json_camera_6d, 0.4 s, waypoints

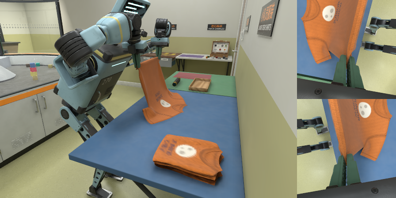R -56 -171 942, 10 82 56, 93 13 -35, 5. L 63 -270 1205, -10 99 11, -93 -13 34, 4. Base. Camera 439, 0 -94 -35
{"right": {"position": [-0.056, -0.171, 0.942], "rotation": [0.363, -0.555, 0.749, 0.927, 0.131, -0.352], "gripper": 0.005}, "left": {"position": [0.063, -0.270, 1.205], "rotation": [-0.356, 0.071, -0.932, -0.929, -0.135, 0.345], "gripper": 0.004}, "base": [0.000, 0.000, 0.000]}

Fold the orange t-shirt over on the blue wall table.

{"right": {"position": [-0.066, -0.227, 0.921], "rotation": [0.354, -0.634, 0.688, 0.926, 0.135, -0.352], "gripper": 0.006}, "left": {"position": [0.054, -0.326, 1.184], "rotation": [-0.337, -0.024, -0.941, -0.932, -0.136, 0.337], "gripper": 0.006}, "base": [0.000, 0.001, -0.001]}
